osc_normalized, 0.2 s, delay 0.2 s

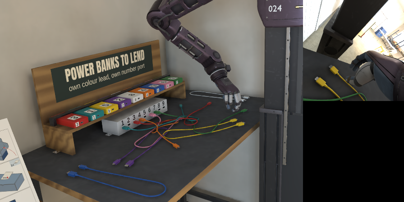R -57 -237 918, 0 1 -100, 42 91 1, 22, tips 13 22 105, 20 57 105, 6 56 105, -8 34 55, -18 33 50. Base. Camera 1058 238 1322, -76 -58 -29, -59 81 -9

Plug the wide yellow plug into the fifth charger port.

[-0.006, 0.012, -0.038, 0.001, -0.001, -0.009, 0.45, 0.000, 0.000, 0.000, 0.000, 0.000, 0.000, 0.000, 0.000, 0.000, 0.000, 0.000, 0.000, 0.000, 0.000, 0.000, 0.000, 0.000, 0.000]
